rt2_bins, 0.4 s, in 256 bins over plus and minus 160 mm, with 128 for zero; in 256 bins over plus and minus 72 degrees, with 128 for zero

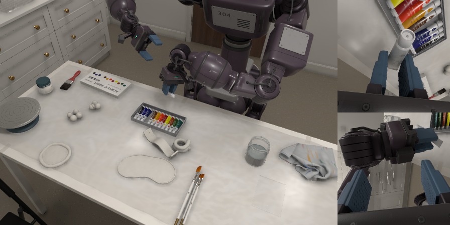R 551 -241 246, 37 86 -34, 23 -44 -87, 73. L 611 -141 112, 20 -20 -96, 74 -61 29, 19. Camera 1417 254 849, -65 -31 -69, -44 90 0

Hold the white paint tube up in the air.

0 133 143 132 129 138 128 70 132 141 133 132 123 119 214
